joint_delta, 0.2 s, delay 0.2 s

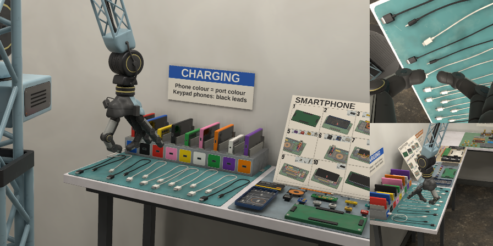R joints 7 47 -15 115 28 22 -4, 603 -190 80, -1 -1 -100, 77 -64 -1, 18, tips 0 -22 158, 30 125 157, 0 20 160, -30 125 157. Torso joints 643. Camera -938 -542 495, 97 10 -20, 12 -99 5

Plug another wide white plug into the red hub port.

R394565349451542656788501t500500500i500500500m500500500r500501499
